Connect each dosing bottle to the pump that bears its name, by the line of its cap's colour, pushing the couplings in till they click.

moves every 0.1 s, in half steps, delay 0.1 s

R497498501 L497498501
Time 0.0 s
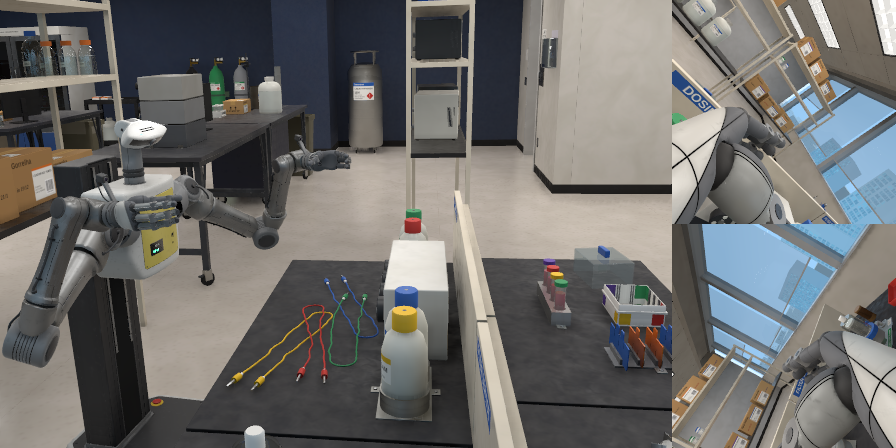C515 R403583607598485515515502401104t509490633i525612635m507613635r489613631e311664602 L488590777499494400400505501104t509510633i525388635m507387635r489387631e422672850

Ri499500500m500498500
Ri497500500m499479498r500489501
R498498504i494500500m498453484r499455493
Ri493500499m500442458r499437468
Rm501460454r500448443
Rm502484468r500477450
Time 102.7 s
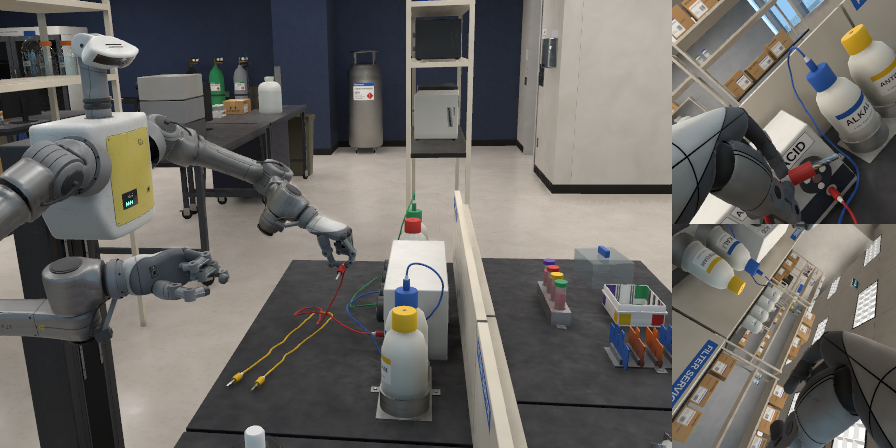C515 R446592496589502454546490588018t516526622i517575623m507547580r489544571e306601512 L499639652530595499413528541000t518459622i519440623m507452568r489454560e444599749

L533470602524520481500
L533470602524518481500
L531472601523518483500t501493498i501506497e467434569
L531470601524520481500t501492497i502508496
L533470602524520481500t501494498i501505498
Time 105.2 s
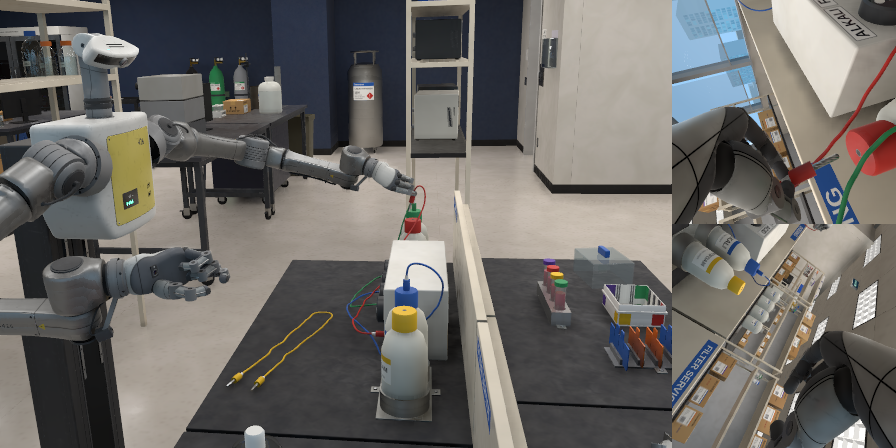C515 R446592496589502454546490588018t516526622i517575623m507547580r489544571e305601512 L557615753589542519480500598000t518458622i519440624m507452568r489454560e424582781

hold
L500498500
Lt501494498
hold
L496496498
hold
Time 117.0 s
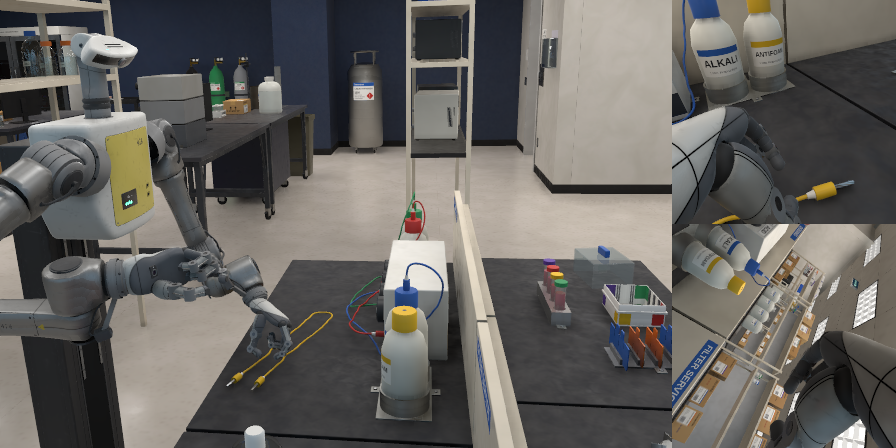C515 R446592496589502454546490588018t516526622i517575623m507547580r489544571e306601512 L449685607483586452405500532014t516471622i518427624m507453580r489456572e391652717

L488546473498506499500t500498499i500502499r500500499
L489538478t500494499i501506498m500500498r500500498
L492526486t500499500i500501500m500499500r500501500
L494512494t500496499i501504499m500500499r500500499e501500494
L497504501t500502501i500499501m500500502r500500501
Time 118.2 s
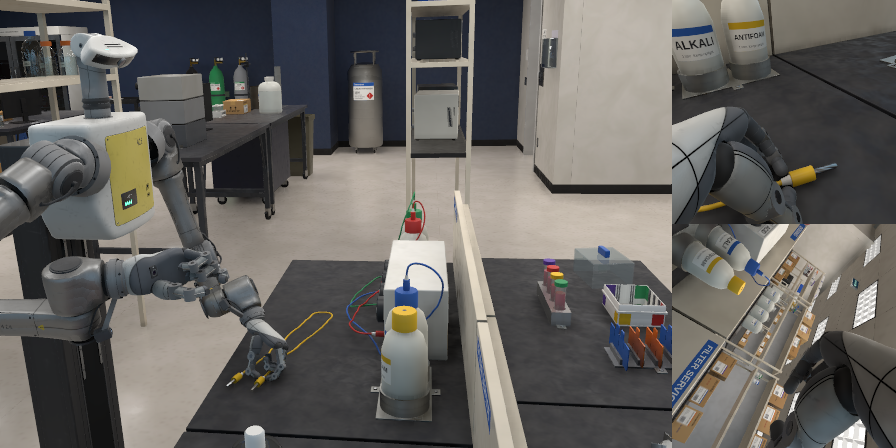C515 R446592496589502454546490588018t516526622i517575623m507547580r489544571e306601512 L447693602483586452406500535003t517463622i519435624m507453580r489456571e390653713

Li501505500
Lt500496500i500505500
Lt500499499i500501499
Lt500494498i500505497m500500498r500500498
Lt501488496i502511495m500500496r500500497
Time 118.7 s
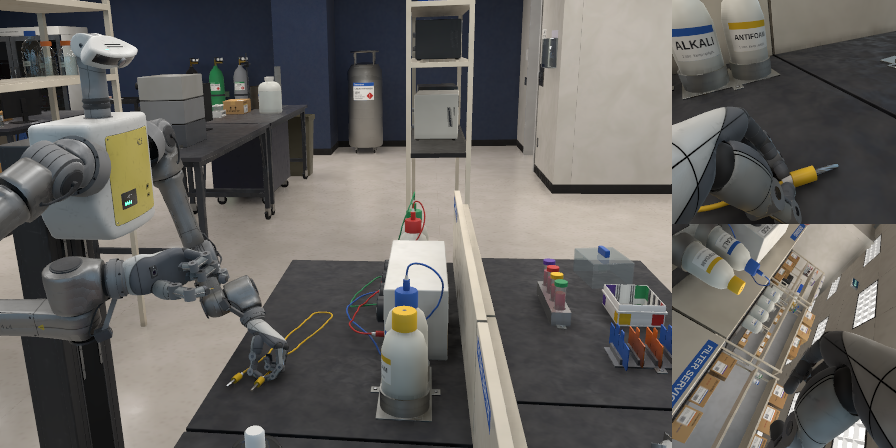C515 R446592496589502454546490588018t516526622i517575623m507547580r489544571e306601512 L447693602483586452406500535000t518460622i519439623m507453580r489456571e390653713

Lt501487495i502513494r500500497
Lt501488495m500500497r500500497
Lt501488495m500500497r500500497
Lt501488496m500500497r500500497
Lt501488496m500500497r500500497
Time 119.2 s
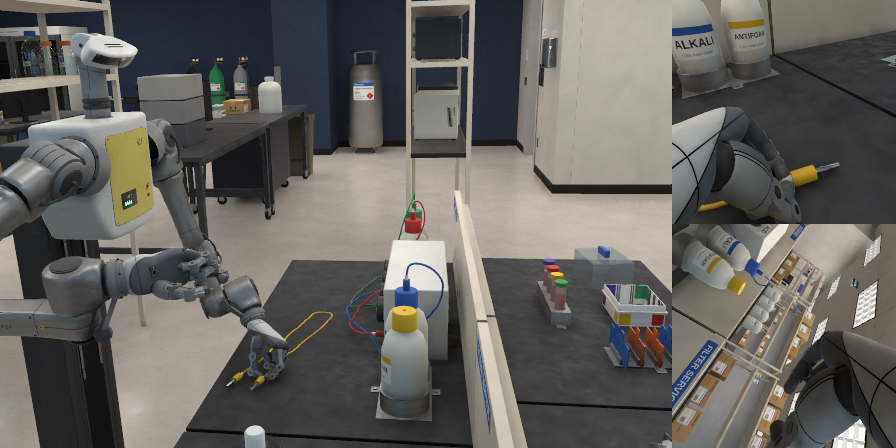C515 R446592496589502454546490588018t516526622i517575623m507547580r489544571e306601512 L447693602483586452406500535000t518459622i519440623m507453574r489456566e390653713

Lt501488495m500500497r500499497
L499496502t501488495m500500497r500499497
L499472502500496500500t501488495m500500497r500499497
L500444504500490500500t501490496i502509495m500499497r500499498
L505420516500476500500t500494498i501506497r500499498e496500495
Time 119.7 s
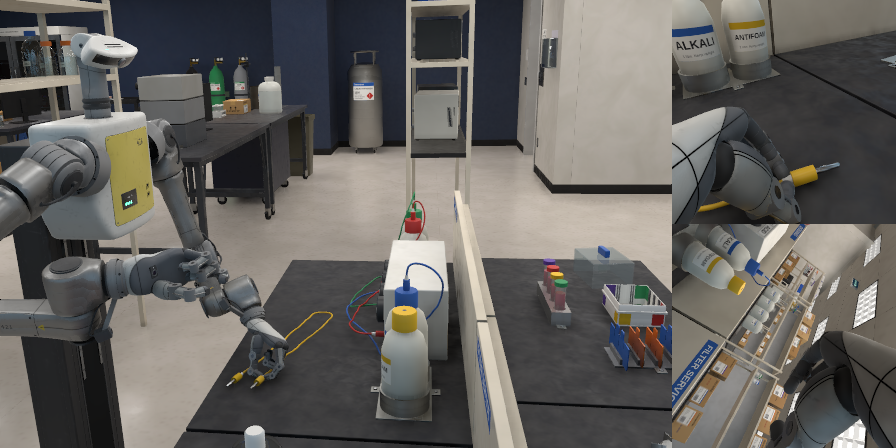C515 R446592496589502454546490588018t516526622i517575623m507547580r489544571e306601512 L447692602483586452406500534000t518459622i519440623m507453570r489455562e390653713

L513412530499462502500t500494499i501505498m500499499r500498499e513496505
L526428548500454500500t500493498i501507497e520494513
L538452564500452500500t501491497i502508496e522492521
L545476572500452500500t501490496i502510495e505498516
L545492575500452500500t501489495i502511494e487504507
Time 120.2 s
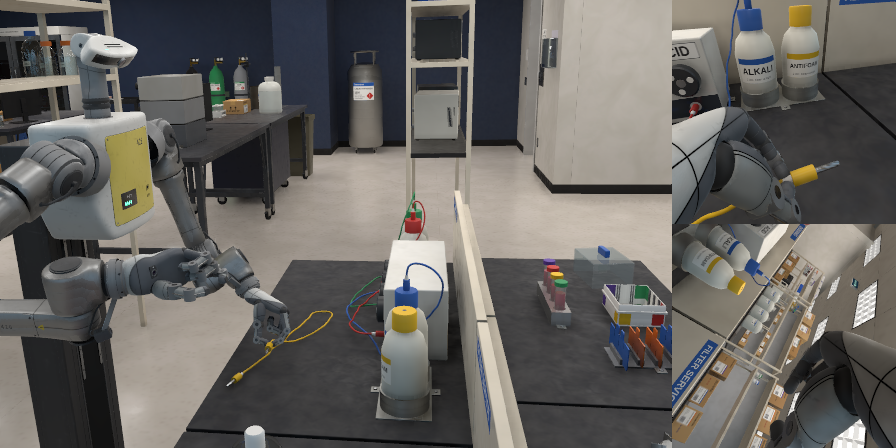C515 R446592496589502454546490588018t516526622i517575623m507547580r489544571e306601512 L454673613501586448400500497000t518458622i519440624m507452568r489453560e391652717

L543502576502452501500t501488495i502513494e493500508
L544504574503452499500t501488495e502498505
L545506572503450499500t501488495e494502494
L543508571500450500500t501487495e501500494
L543506571500450500500t501487495i502512493e515496497
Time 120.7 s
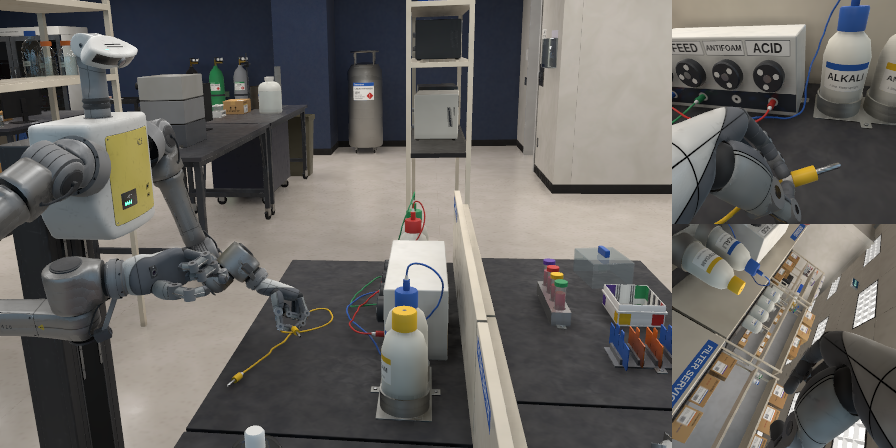C515 R446592496589502454546490588018t516526622i517575623m507547580r489544571e306601512 L466673630520586453409500460000t518458622i519440624m507452568r489453560e390653718

L545506572503452499500t501487495e515498490
L546504571503452499500t501487495e507500479
L544506570502452501500t501487495e506500472
L546506571500450500500t501487495e509500471
L547506572500450500500t501487495e515498469
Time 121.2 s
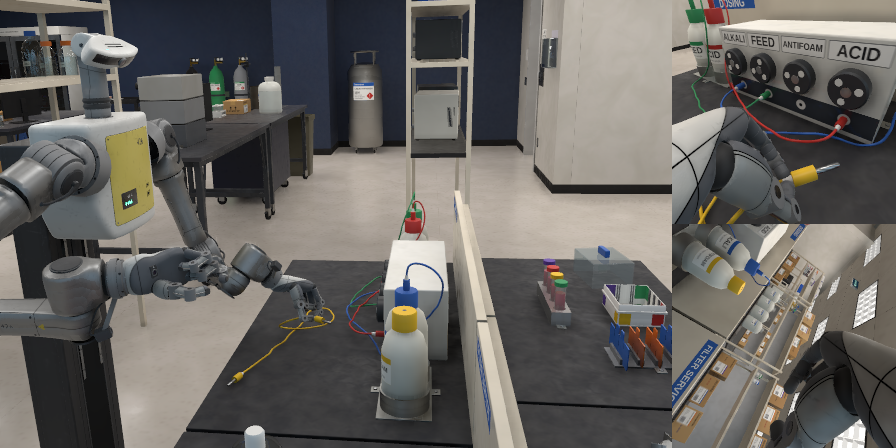C515 R446592496589502454546490588018t516526622i517575623m507547580r489544571e306601512 L478675649538586466434499425000t518458622i519440624m507452568r489453560e392652715

L555508571503452499500t501487495e525494466
L561516568503452499500t501487495e536490463
L570528555502452501500t501487495e549484452
L576534540502456501500t501487495e560476444
L566534520500470500500t501487495e556474453
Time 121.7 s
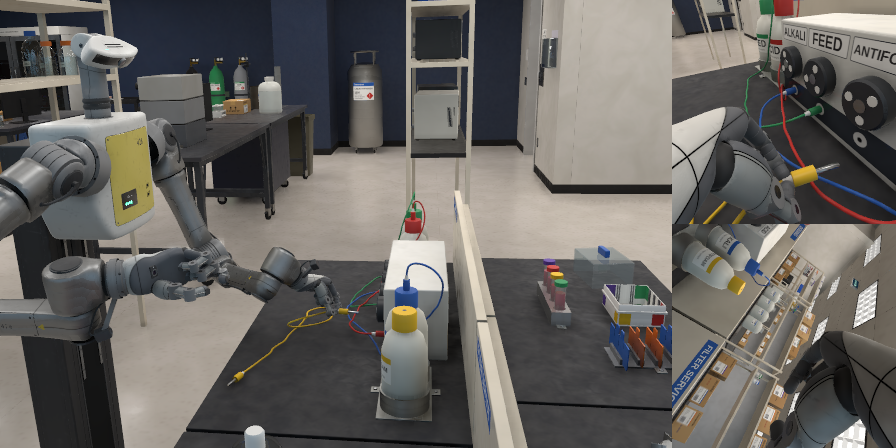C515 R446592496589502454546490588018t516526622i517575623m507547580r489544571e306601512 L497680668548587488476500403000t518458622i519440624m507452568r489453560e402649703

L549530506500486500500t501487495
L527518501t501487495
Lt501487495
L499498502t501489496i502511495
Lt500493498i501507497
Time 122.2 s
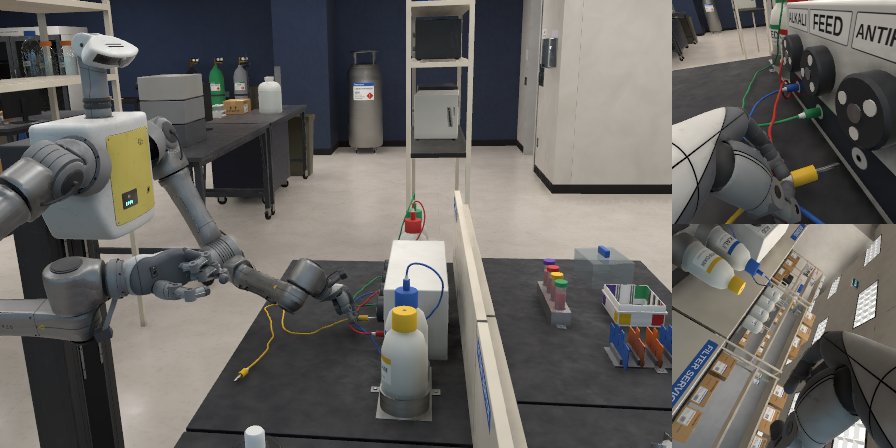C515 R446592496589502454546490588018t516526622i517575623m507547580r489544571e306601512 L506686669549587493486500401000t518458622i519440624m507452568r489453560e407646699

Lt500494498i501506497
hold
hold
hold
hold
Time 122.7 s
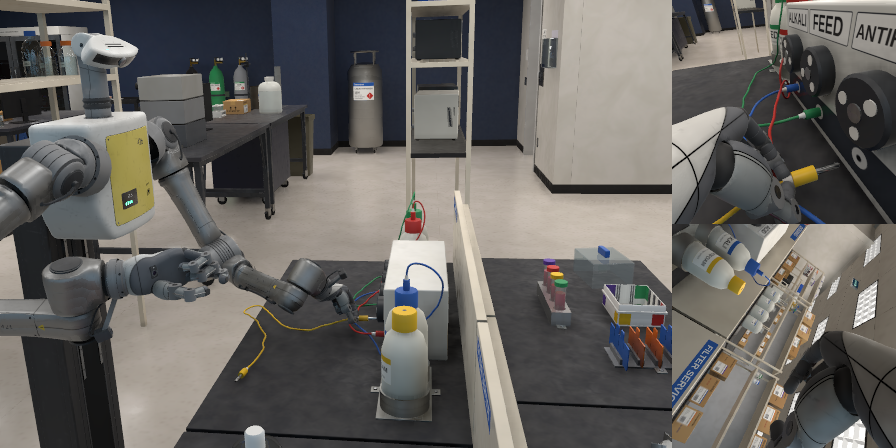C515 R446592496589502454546490588018t516526622i517575623m507547580r489544571e306601512 L506686669549587493486500401000t518459622i519440624m507452568r489453560e407646700

hold
hold
L509498500
L519498499
L524500497
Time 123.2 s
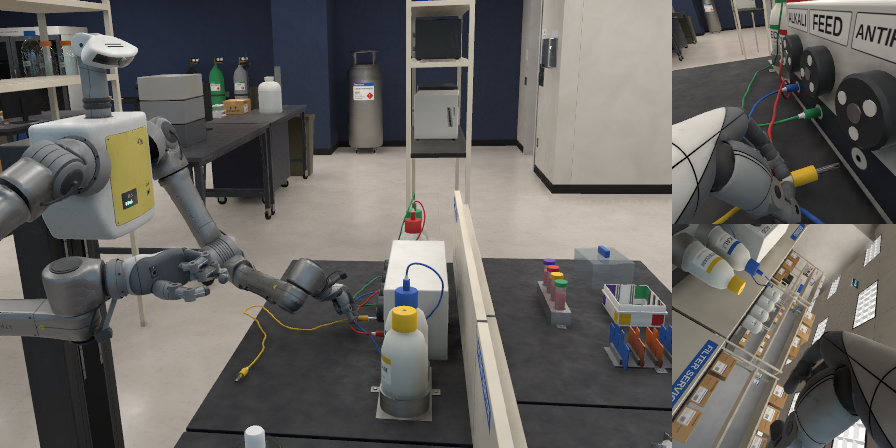C515 R446592496589502454546490588018t516526622i517575623m507547580r489544571e306601512 L507686669549587493486500401000t518459622i519440624m507452568r489453560e409645699

L523500499
L519498499
L513498501
L513496501
L512498500
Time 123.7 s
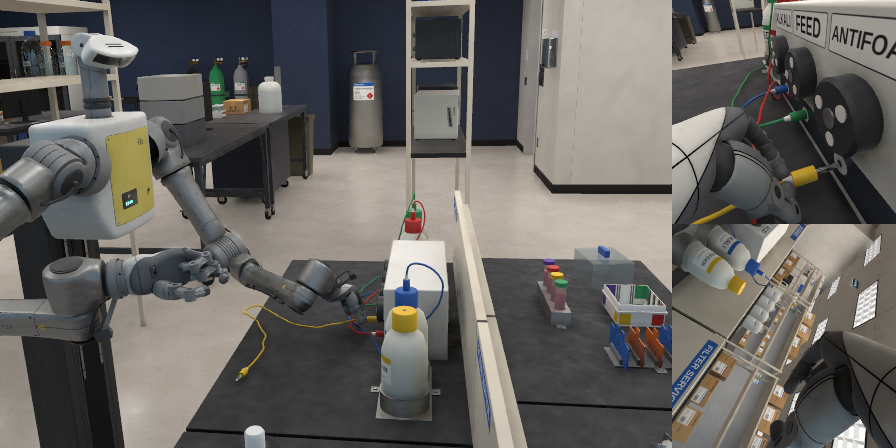C515 R446592496589502454546490588018t516526622i517575623m507547580r489544571e306601512 L513686668549587493486500401000t518459622i519440624m507452568r489453560e413643697

L506498501
hold
hold
hold
hold
L502496501500496500500
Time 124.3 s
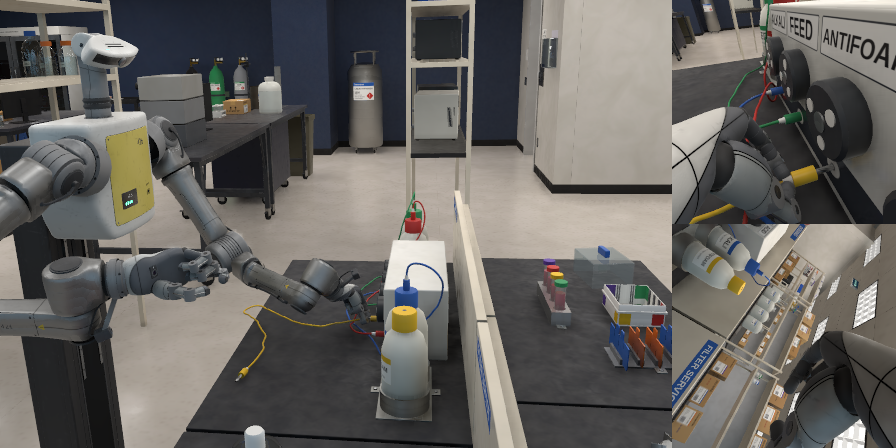C515 R446592496589502454546490588018t516526622i517575623m507547580r489544571e306601512 L514686668549587493486500401000t518459622i519440624m507452568r489453560e414643696

L505494498501494503500
L511494497
L518494496t501493498
L523498499t501491497i502508496
L523498499t501490496i502509495
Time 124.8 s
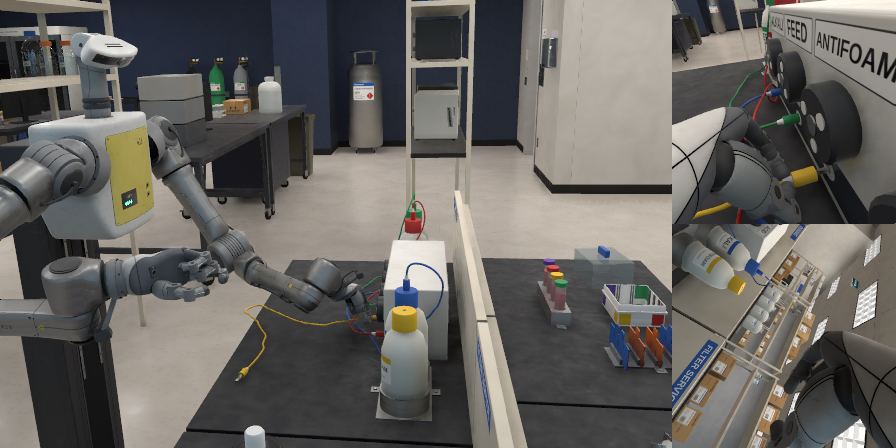C515 R445592496589502454546490588018t516526622i517575623m507547580r489544571e306601512 L516685668548588495488501401000t518459622i519440624m507452568r489453560e417641694

L526496498t501489496i502511495
L532496495t501487496i502512494
L532498495t501486495i502513493
L529496498t501486495
L530496499t501486496
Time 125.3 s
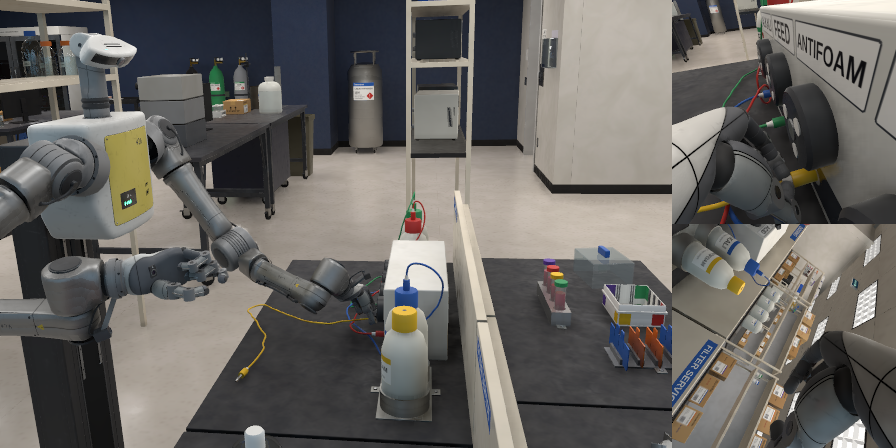C515 R445592496589502454546490588018t516526622i517575623m507547580r489544571e306601512 L520686667547588495489501401000t518459621i519441623m507452568r489453560e420638691

L529496498t501486496
L522496498t501486496
L512496500t501486496
L504496500t501486496
L500496500500500500500t501486496
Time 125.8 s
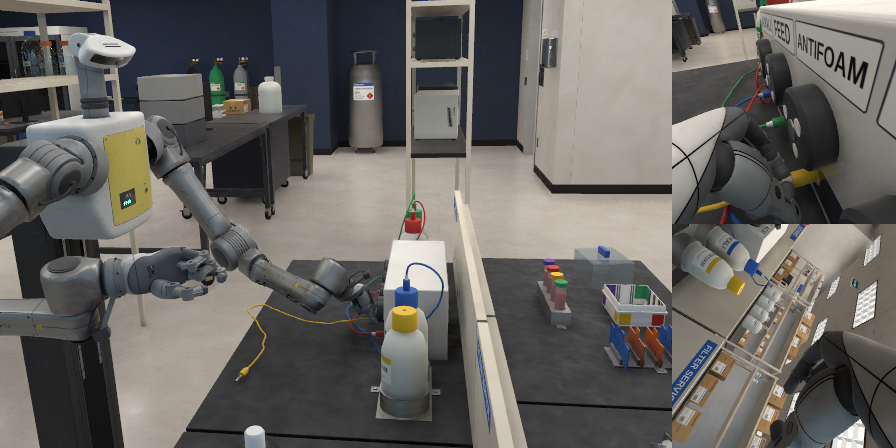C515 R445592496589502454546490588018t516526622i517575623m507547580r489544571e306601512 L520685667548588495488500401000t518459622i519441623m507452568r489453560e419639692

L500496500t501486495
Lt501487495
Lt501487495
Lt501487495
L499498502t501487495
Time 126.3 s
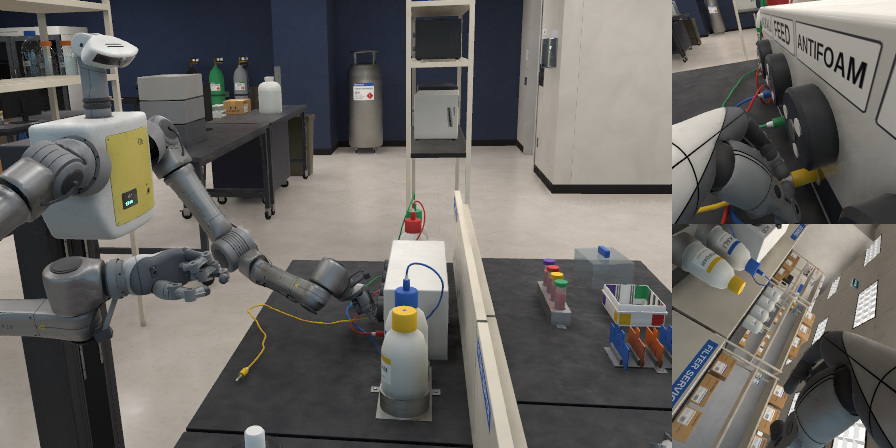C515 R446592496589502454546490588018t516526622i517575623m507547580r489544571e306601512 L519685667548588495488501401000t518458622i519441624m507452568r489453560e419639692

Lt501487495
Lt501487495
Lt501487495
Lt501487495
Lt501492496i502508495m500500502r500501502
Lt499503499i500496498m500500504r500503506
Lt498513500i499487500m500500507r500501507
Lt498515501i498485501m500501509r500503508
L496498503i498489501m500501508r500501506
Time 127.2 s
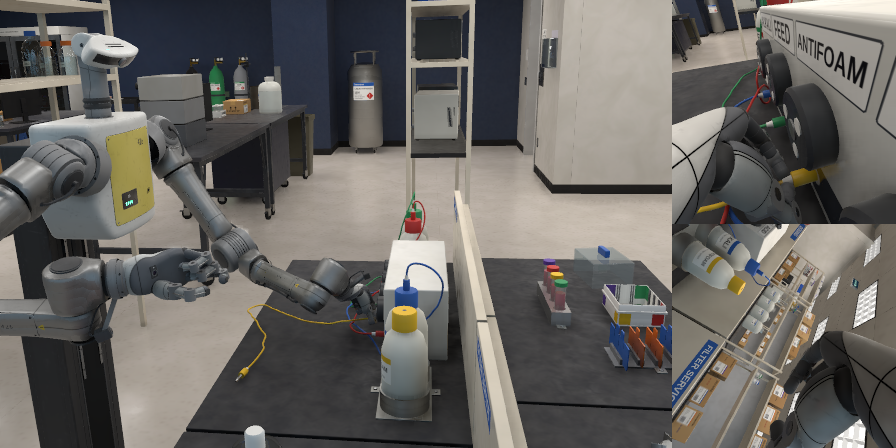C515 R446592496589502454546490588018t516526622i517575623m507547580r489544571e306601512 L519685667548588495488500401007t517466622i519432623m507452574r489455567e419639692

Lt499505500
Lt500501500
L499498502
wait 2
L485486503
L466470504
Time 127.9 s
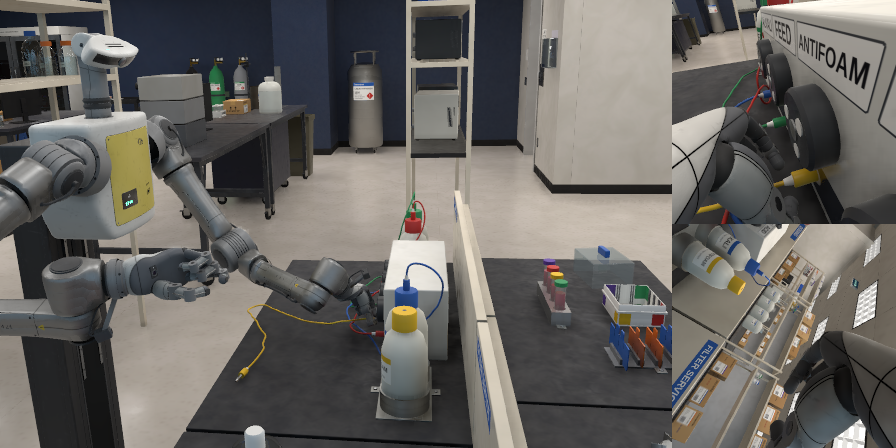C515 R446592496589502454546490588018t516526622i517575623m507547580r489544571e306601512 L519685667548588495488500401018t516474622i517425623m507453580r489456571e418639692

L440458501500506500500
L421450493501516498500
L409454482501530494500e432540549
L409464470502542492500e431536560
L414476462504550493500e436528563
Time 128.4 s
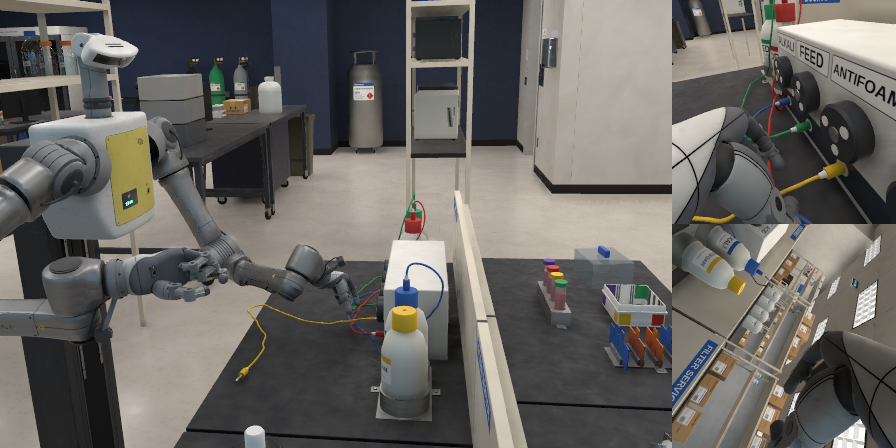C515 R446592496589502454546490588018t516526622i517575623m507547580r489544571e306601512 L501674664549586487473501404018t516474622i517425623m507453580r489456571e403649703

L419482456504552493500e445520559
L424488451503554495500e462512561
L428492452504554497500e479502564
L431494451505554498500e488498559
L431492451505554498500e492496552
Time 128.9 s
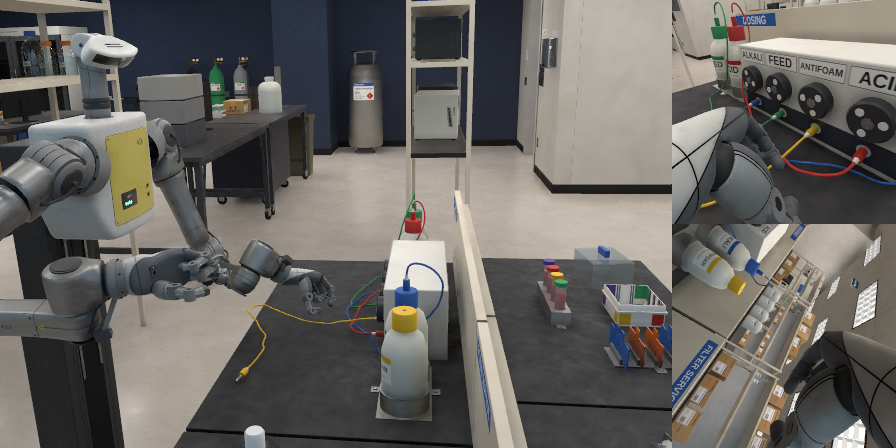C515 R446592496589502454546490588018t516526622i517575623m507547580r489544571e306601512 L483670652544585471436507423018t516474622i517425623m507453580r489456571e394651716

L433492452504554500500e495494547
L434492450505552503500e502490542
L434492450505552503500e510488535
L434492450505554503500e518488533
L434492450507554504500e524486527
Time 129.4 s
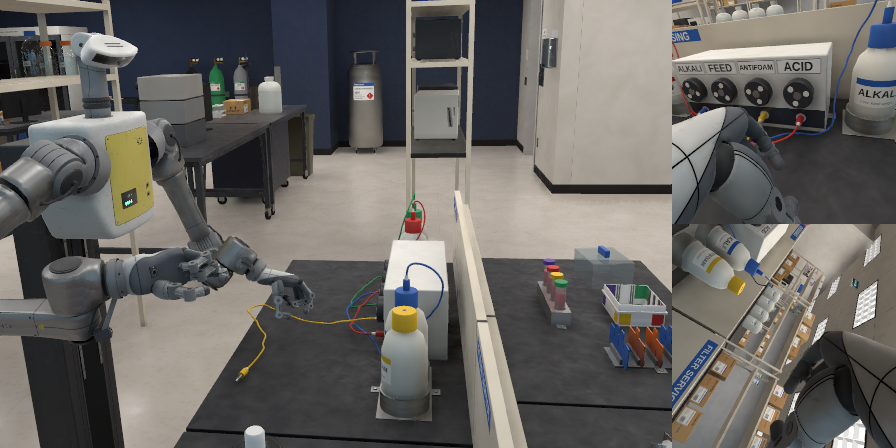C515 R446592496589502454546490588018t516526622i517575623m507547580r489544571e306601512 L463668637525587458407510465018t516474622i517425623m507453580r489456571e394649729

L433492447506554506500e531484519
L432496445505554507500e534484512
L429504443504554509500e538484505
L432518442503552511500e541484500
L436536442503552511500e540484494
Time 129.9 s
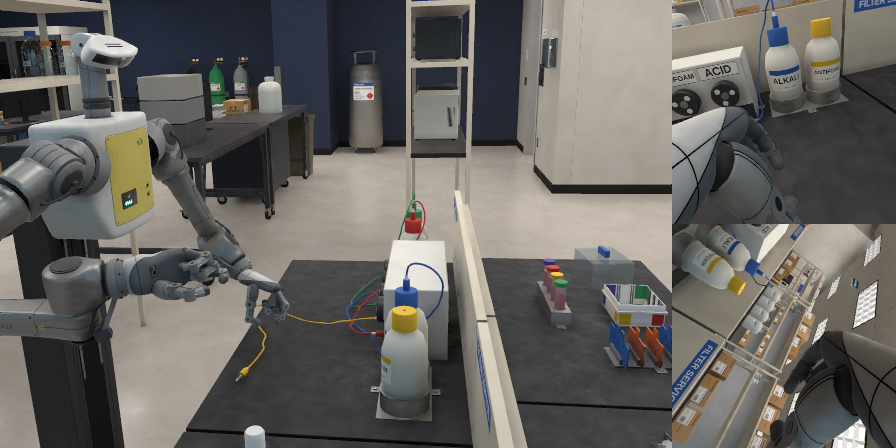C515 R446592496589502454546490588018t516526622i517575623m507547580r489544571e306601512 L447668624502590457401506508018t516474622i517425623m507453580r489456571e401646732

L453550453502540508500e527490492
L472558471500524504500e509498491
L487544486
L495518497499504502500
L499502502
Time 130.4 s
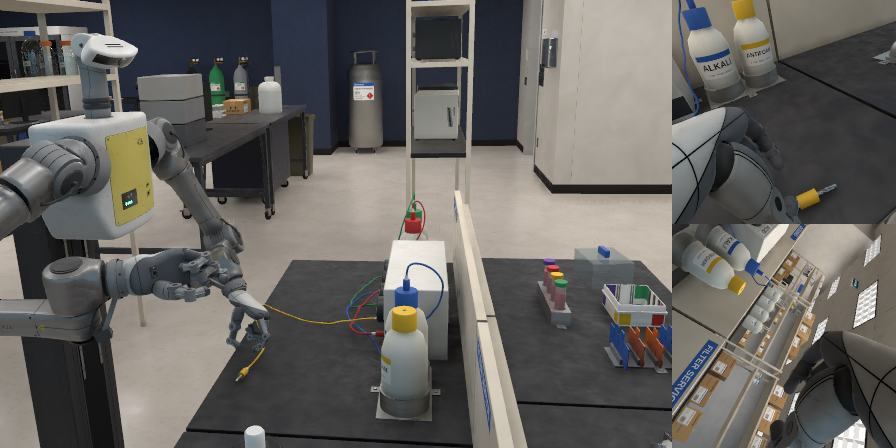C515 R446592496589502454546490588018t516526622i517575623m507547580r489544571e306601512 L436680614485591460407500536018t516474622i517425623m507453580r489456571e405645730

hold
hold
hold
L500518509500496500500t500497500i500503500
L499540513497492501500t501495500i501505500
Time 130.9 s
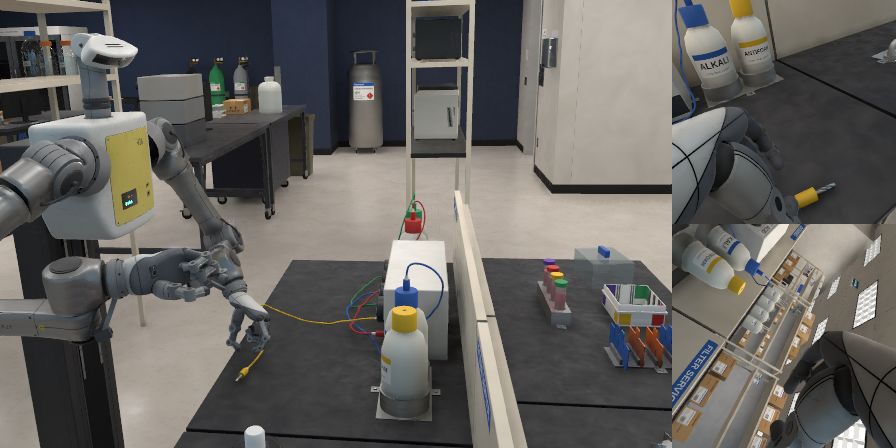C515 R446592496589502454546490588018t516526622i517575623m507547580r489544571e306601512 L436681614485591461407500535018t516473622i517425623m507453580r489456571e404645730

L498550508497492501500t501495500
L496550500498492499500t500498500i500502500e473512492
L496540495t501494498i501506498m500500498r500500498e482510488
L495528493t500499500i500501500m499500500r500501500
L496514495t500495499i500504499m500500499r500500499
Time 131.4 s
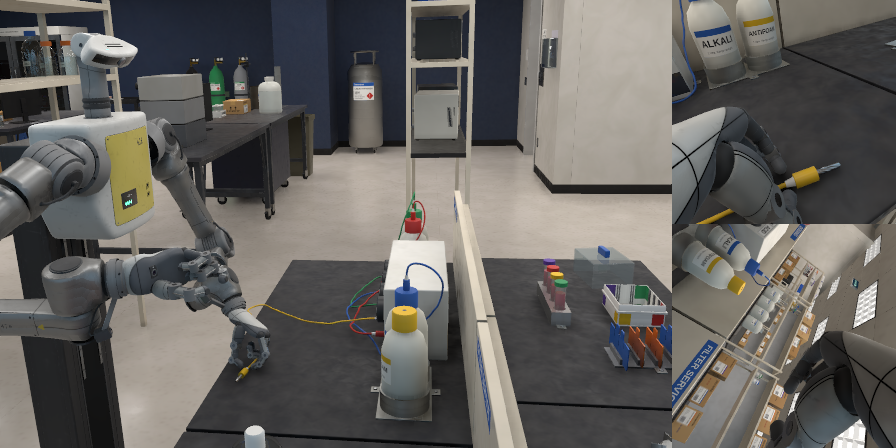C515 R446592496589502454546490588018t516526622i517575623m507547580r489544571e306601512 L436693614487590459405500531007t517466621i519432623m507453579r489457570e398648729

Lt500502501i500498501m500500501r500500501
Li500499501m500500501
Lt499503501
Lt500500501i500500501
L501500503t501496501i500504501
hold
Lt501495500i500505500
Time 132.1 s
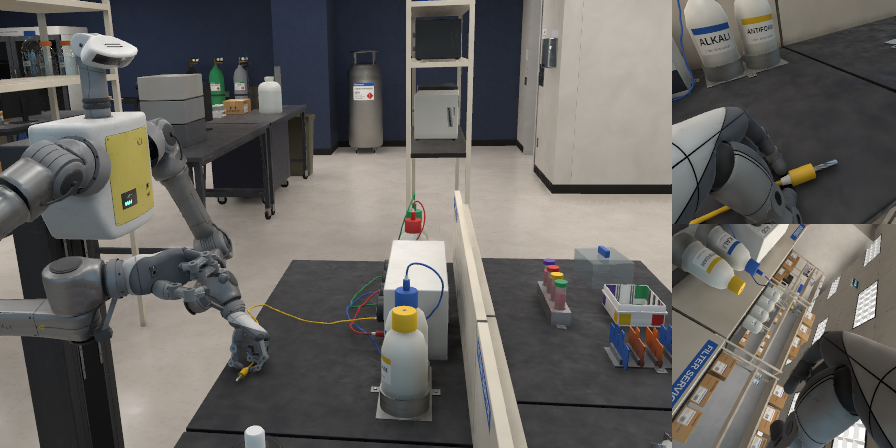C515 R446592496589502454546490588018t516526622i517575623m507547580r489544571e306601512 L436693614487590459405500531005t517464622i519434624m507453580r489457571e397648729

Lt501495500i500505500
Lt501495500i501505500
L499500502t501495500i501505500
Lt500498499i500502499
Lt501492497i501508496m500500498r500500498
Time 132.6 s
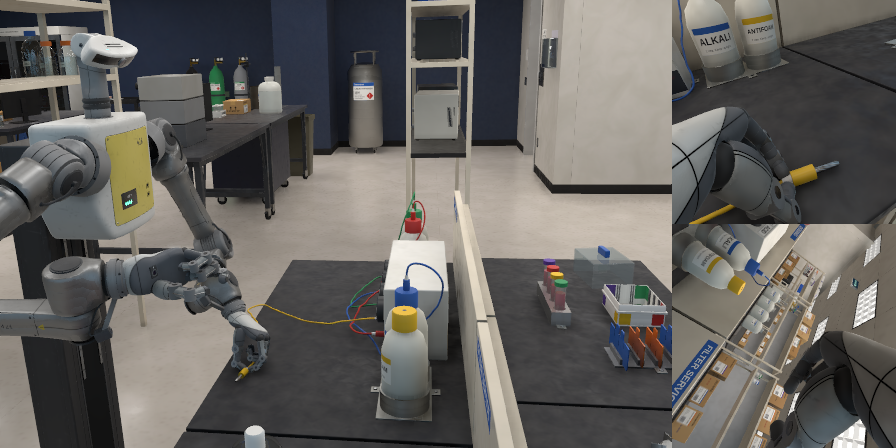C515 R446592496589502454546490588018t516526622i517575623m507547580r489544571e306601512 L436693614487590459405500531000t518459623i519439624m507453580r489457571e398648729

Lt501487495i502513494m500500496r500500497
Lt501488496i502512495r500500497
Lt501492498i501507497m500500497r500500497
Lt501491497i501508496m500500497r500500497
Lt501490496i502510495m500500497r500500497
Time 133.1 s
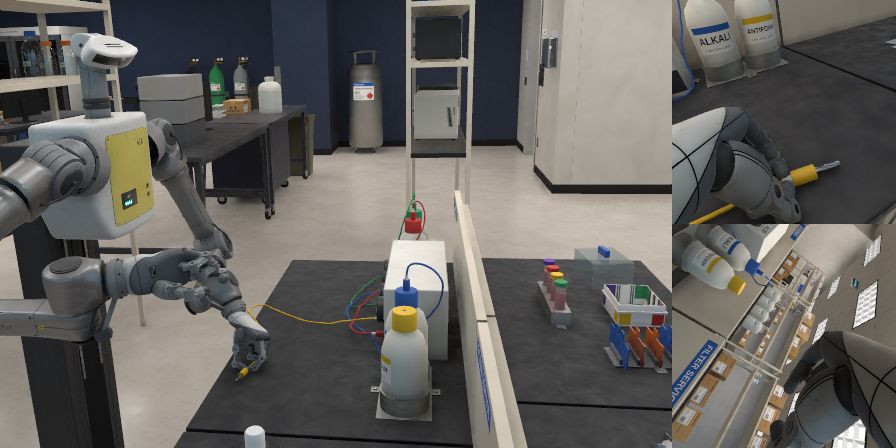C515 R446592496589502454546490588018t516526622i517575623m507547580r489544571e306601512 L436693614487590459405500531000t518458622i519440624m507453576r489456568e398648729

Lt501488495i502511494m500500497r500500497
Lt501487495i502512494m500500497r500499497
L499496502t501488495i502511494m500500497r500499497
L499472502t501490496i502510495m500500497r500499497
L499442502t501491497i502508496m500499497r500499498
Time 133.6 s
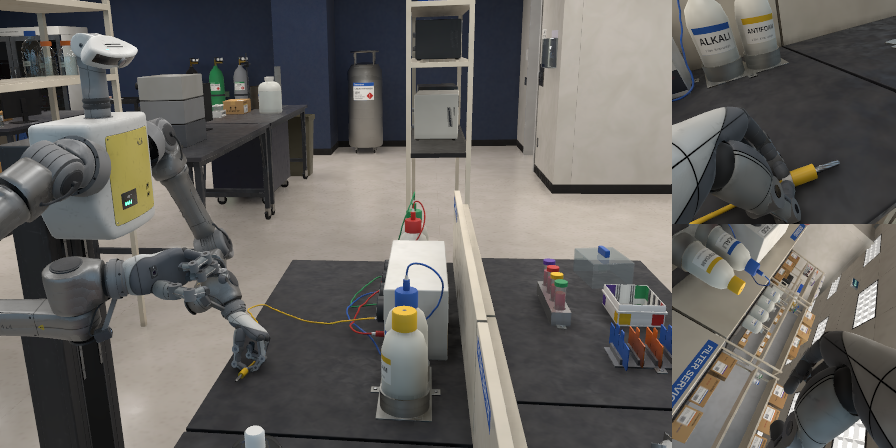C515 R446592496589502454546490588018t516526622i517575623m507547580r489544571e306601512 L436693614487590459405500531000t518458622i519440624m507453570r489455562e398648729

L497410501505508491500t501494498i501506497e541482500
L496392500512514482500t501493498i501507497m500499499r500498499e561476493
L497382496517520473500t501492497i501508496e573470479
L502382492519524469500t501490496i501510495e581466469
L519386483520526468500t501489495i502511494e593456455
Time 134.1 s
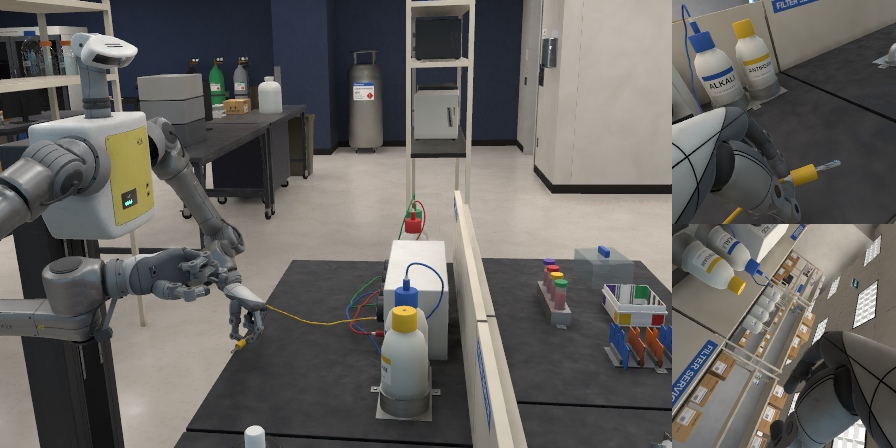C515 R446592496589502454546490588018t516526622i517575623m507547580r489544571e306601512 L436668613497595468409511541000t518458623i519439624m507452568r489453560e413642726

L537396475523526467500t501488495i502512494e601444446
L553410465524526465500t501486494i502513493e601434441
L562422461522526464500t501487495e594428445
L569432458521526466500t501490497i502509496e586424451
L571440457521526466500t501492497i502508496e577422456
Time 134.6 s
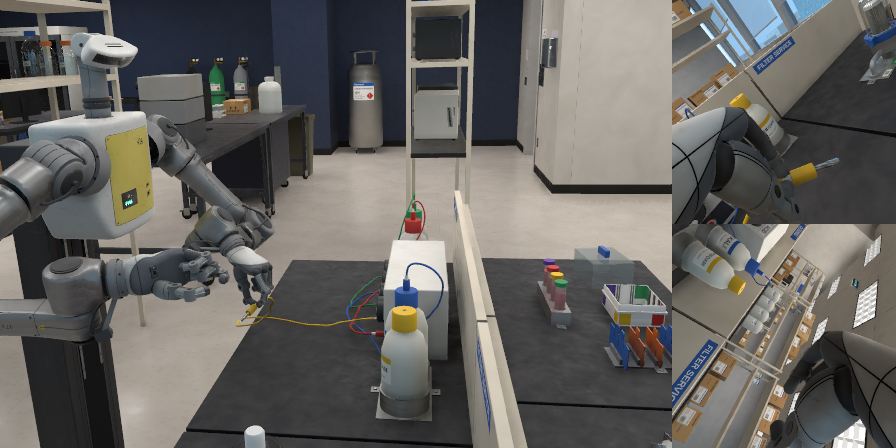C515 R446592496589502454546490588018t516526622i517575623m507547580r489544571e306601512 L450644606521597485428526564000t518458622i519440624m507452568r489453560e437625712

L574448456521528466500t501490496i502509495e568420460
L574452456522528464500t501489496i502511495e560420465
L576452457519526465500t501488495i502512494e554420468
L576452457519526465500t501487494i502513493e547422469
L575454459521526466500t501487494e541422470
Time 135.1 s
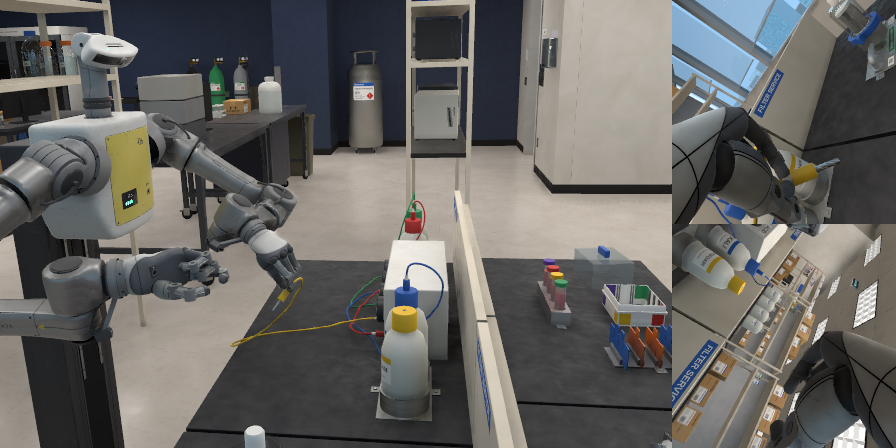C515 R446592496589502454546490588018t516526622i517575623m507547580r489544571e306601512 L469632595546589495452529583000t518458623i520440624m507452568r489453560e450608705

L576454457521526466500t501487494e535422469
L578454458519526465500t501487495e530426471
L580454457519528465500t501487495e524428472
L584456459519528465500t501487495e520432472
L590460461519528465500t501487494e516438467
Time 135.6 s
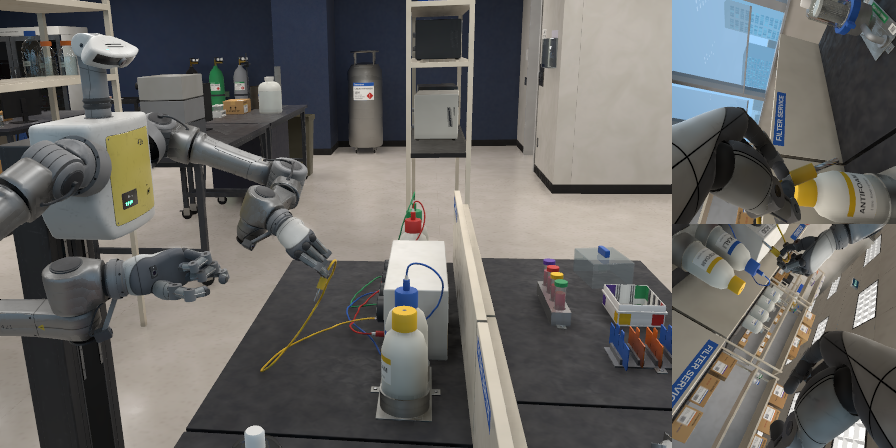C515 R446592496589502454546490588018t516526622i517575623m507547580r489544571e305601512 L493618582573569497485520597000t518458622i519440624m507452568r489453560e461584695

L596470462521526466500t501487494e509446466
L599480465520526468500t501487494e503460465
L600492471516524470500t501487495e497480464
L600506480514520474500t501487495
L585514487509512484500t501487495
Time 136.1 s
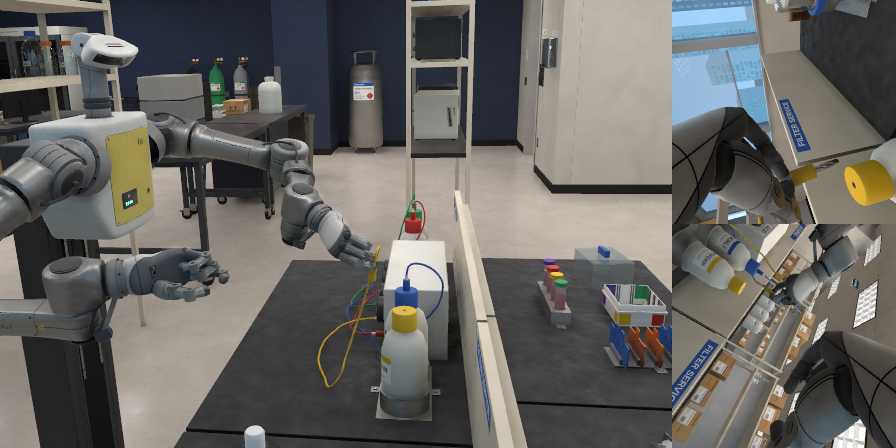C515 R446592496589502454546490588018t516526622i517575623m507547580r489544571e305601512 L520612571588546490510503599000t518458622i519440624m507452568r489453560e461574685

L563516494t501487495
L532510499t501487495
Lt501487494
Lt501489496i502511495
Lt501492498i502507497m500499499
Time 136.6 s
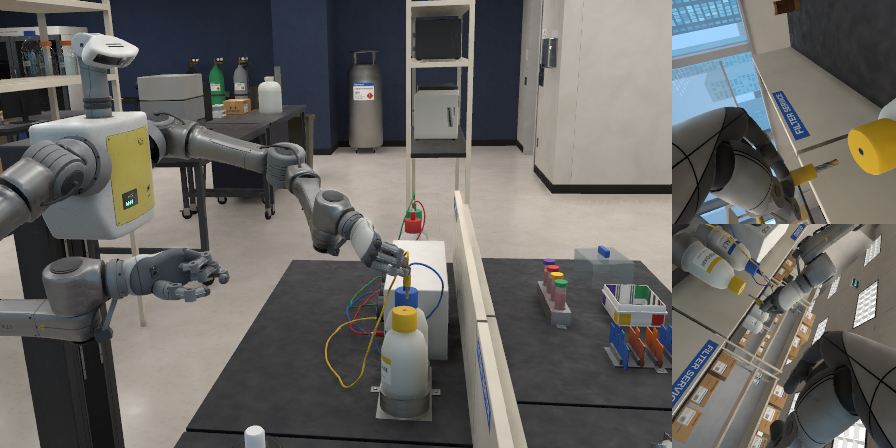C515 R446592496589502454546490588018t516526622i517575623m507547580r489544571e305601512 L531614569590542488514500599000t518458622i519440624m507452568r489453560e460577681

Lt500494498i501506497
hold
L497500501t501493498m500500501
hold
hold
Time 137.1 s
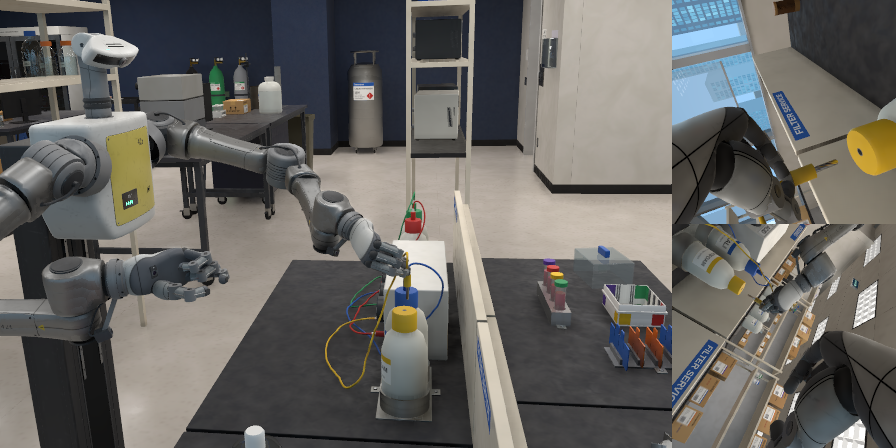C515 R446592496589502454546490588018t516526622i517575623m507547580r489544571e305601512 L531615569590542488514500599000t518458623i519439624m507451568r489453560e460577681

L498498504
hold
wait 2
L494506506
L492516510
L492522510
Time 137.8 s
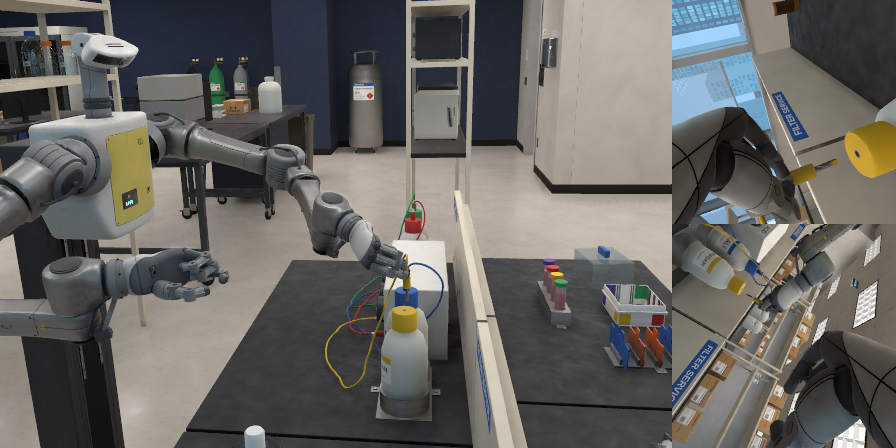C515 R446592496589502454546490588018t516526622i517575623m507547580r489544571e305601512 L531617570590542488514500599000t518458623i519439624m507451568r489453560e459579682

L494520506
L495518504
L496514503
L496510503
L496510503
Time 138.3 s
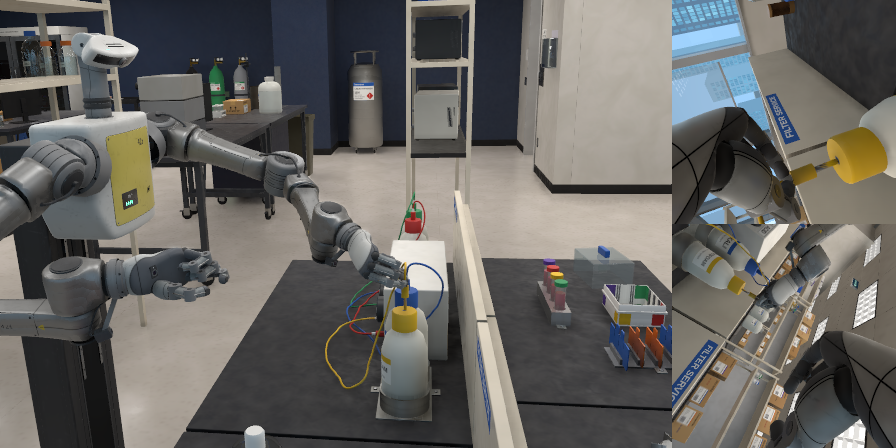C515 R446592496589502454546490588018t516526622i517575623m507547580r489544571e305601512 L530622570590542488514500599000t518458623i519439624m507451568r489453560e458583682

L498506504
hold
hold
hold
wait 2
L496494503
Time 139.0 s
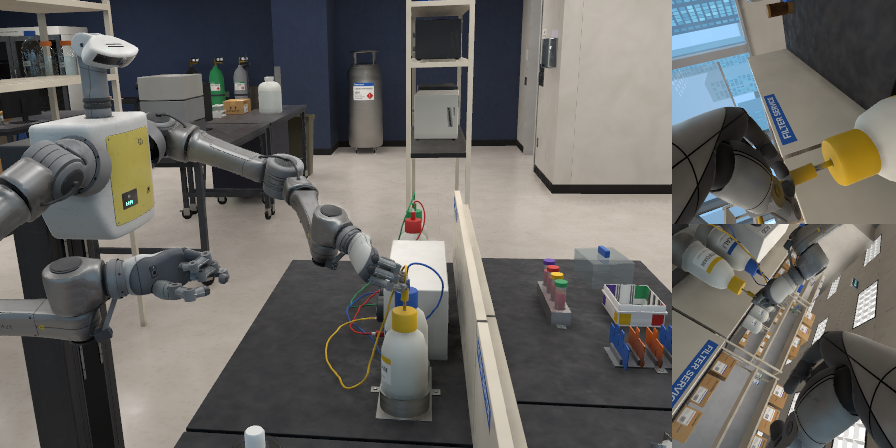C515 R446592496589502454546490588018t516526622i517575623m507547580r489544571e305601512 L530623570590542488514500599000t518458623i519439624m507451568r489453560e458584682

hold
hold
hold
L497508501503500499500
L497520501504500500500
